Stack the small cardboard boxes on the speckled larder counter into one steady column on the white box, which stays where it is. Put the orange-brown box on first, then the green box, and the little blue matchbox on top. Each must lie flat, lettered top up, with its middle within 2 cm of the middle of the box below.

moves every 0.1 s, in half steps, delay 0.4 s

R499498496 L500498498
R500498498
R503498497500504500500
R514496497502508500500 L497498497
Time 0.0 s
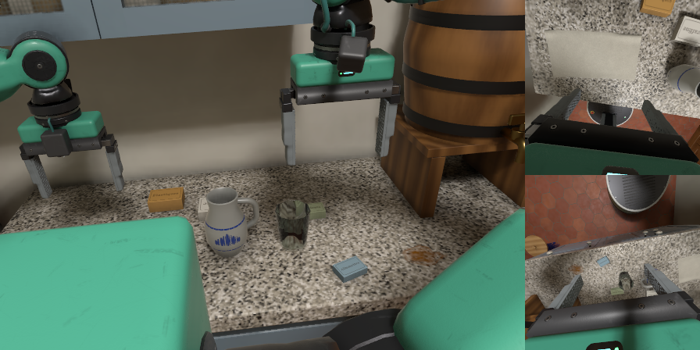C531 R521561364499600500401500489110e591494301 L420586387501600500599499511110e341544341

R524496497502514502500
R534496496502520502500
R542496495503524503500e520516473
R548498493503528503500e525520466
R554500492501534506500e530528462
R557504489501538506500e534538459
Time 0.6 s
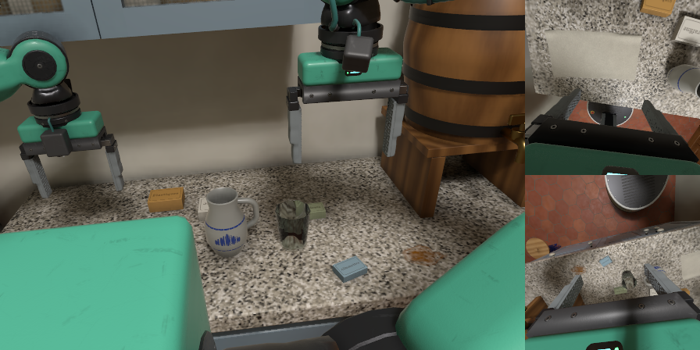C531 R525561363499600501400499497110e594496298 L420585387501600500599499511110e341544341

R558508487500540508500e536546459
R556516485498540511500e536556461
R550522484498542511500e535562463
R543528484496542511500e532570470
R536534486493542514500
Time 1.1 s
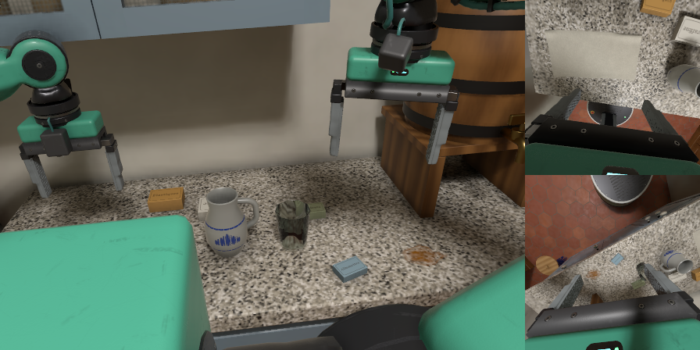C531 R539562362494600504404494526110e603506286 L420586387501600500599499511110e341544341

R526538488493540514500
R514544491491536514500e519580496
R501546494489534513500e518588506
R487548497487530513500e512588518
R475546500488526511500e508588527
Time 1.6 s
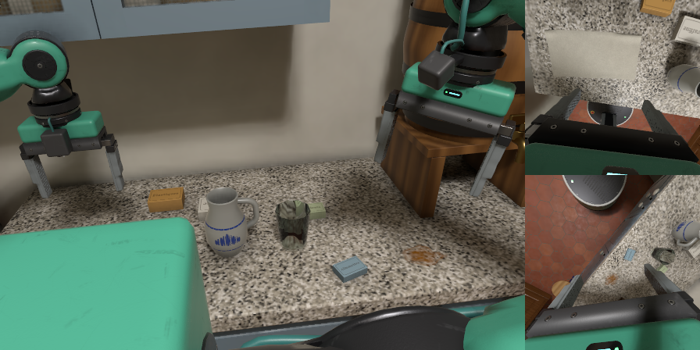C531 R552569359483598504422484560110e612526278 L420585387501600500599499511110e341544341

R466544502488524511500e501590541
R456538506488520509500e496592552
R447536510487516507500e488584562
R442528513489514505500e482570566
R439522512488512501500e479558568
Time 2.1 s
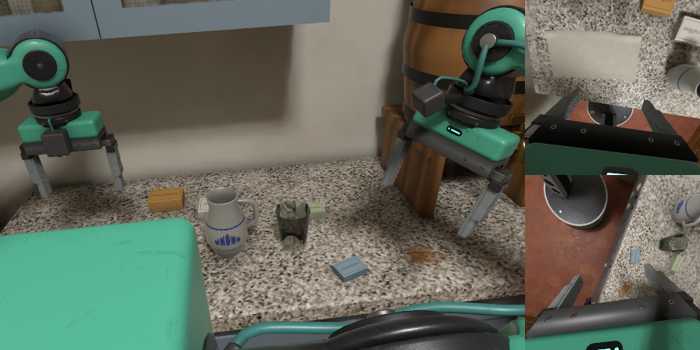C531 R550582359472596500444484581110e615547283 L420585387501600500599499511110e341544341

R439516510489508498500e473546572
R439512512493506497500e471536570
R443508509495506497500e473528562
R448504508495504495500e473520560
R454502506497504495500e472512556
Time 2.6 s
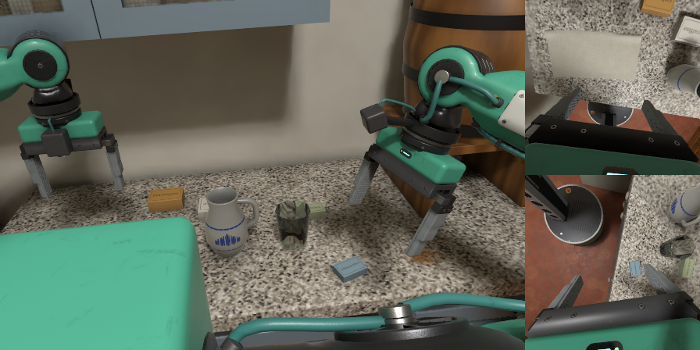C531 R534591363468594492457493590110e610564299 L420585387501600500599500511110e341544341

R460500505497502495500e478508546
R466500502499502496500e480506537
R474498502499502496500e481502533
R482498500e485502524
R489498498500500498500e493498514
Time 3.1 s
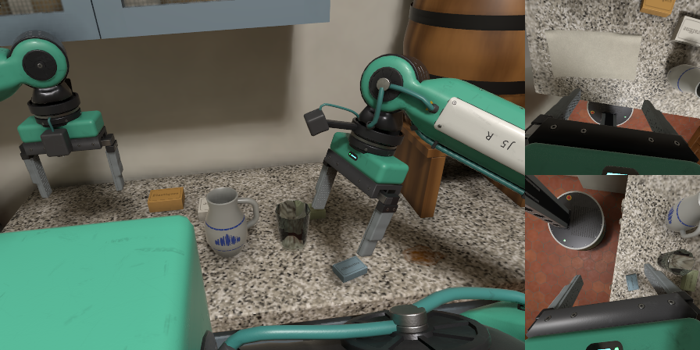C531 R522593365471595489460499592110e604568313 L420586387501600500599500511110e341544341

R493498497e497500507
Re497504505
hold
R500498498
hold
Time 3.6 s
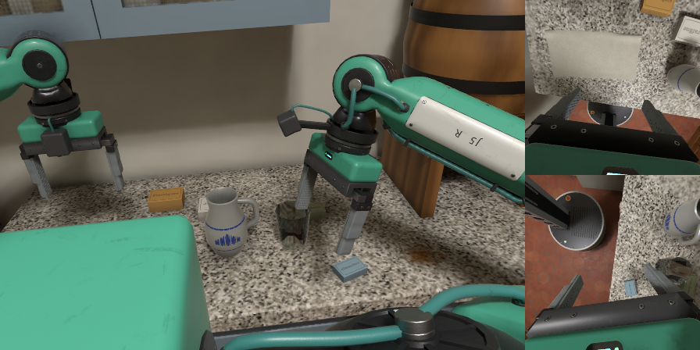C531 R518593366473596488461500592110e601568317 L420586387501600500599500511110e341544341

hold
R497496497
R497496495
hold
hold
hold
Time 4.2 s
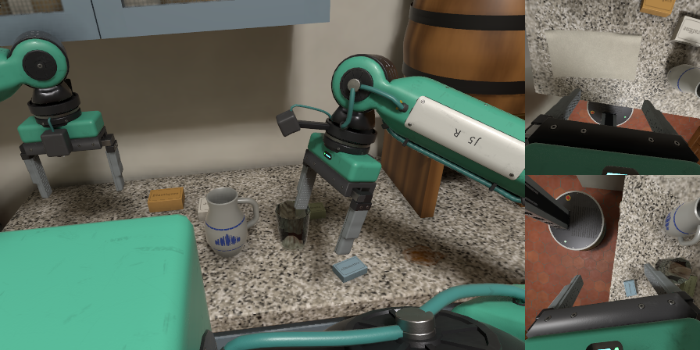C531 R518593366473596488461500592110e601568317 L420585387501600500599499511110e341544341

R481494496500502500494
R460492497500502502488
R431488502500504502500
R409486506499506504493
R395488516499506504500 L498500498
R393494527499506506494
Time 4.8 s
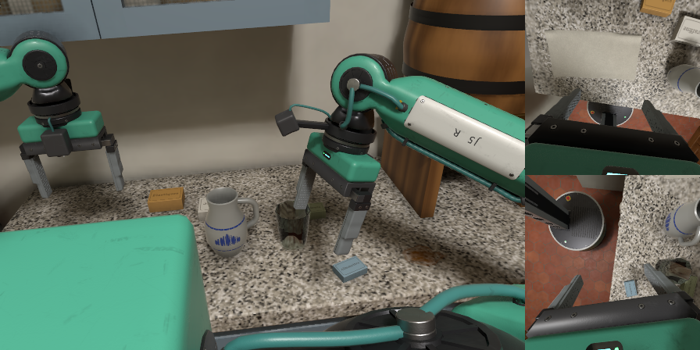C531 R515592365473596488462500592099e599569320 L420585387500600500599500511110e341544341

R396500538499506506500
R402504547497508507500
R409508560498508509500
R417516568500508508500
R425520577500510508500
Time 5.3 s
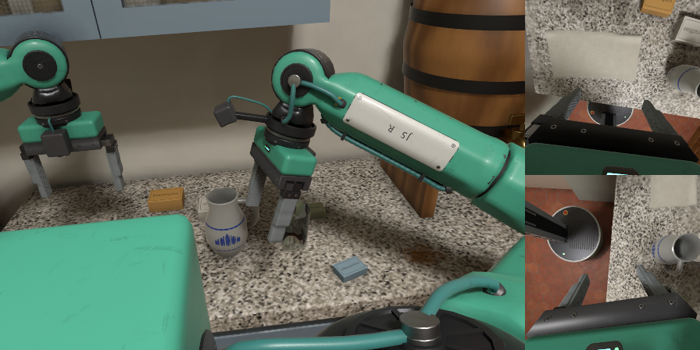C531 R488591371468594489467500594085e582575339 L420586387501600500599500511110e341544341

R431524584500510508500
R438528588500510508500
R444532589500508508500
R449532590500508508500
R453532591500510508500
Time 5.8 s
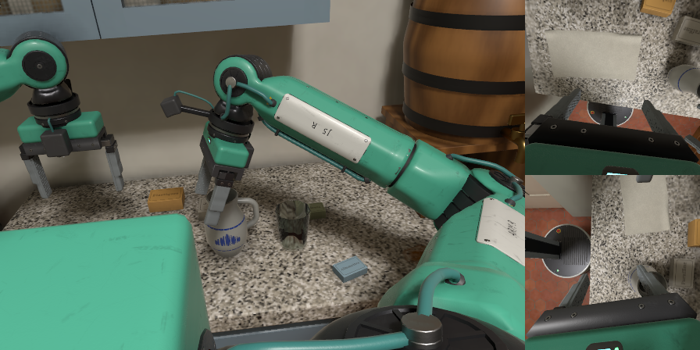C531 R469595388462592489473500596085e562579352 L420586387501600500599499511110e341544341

R455534592500510508500
R457536592502508508500
R457538592501508506500
R457536590501508506500
R456536586501508506500
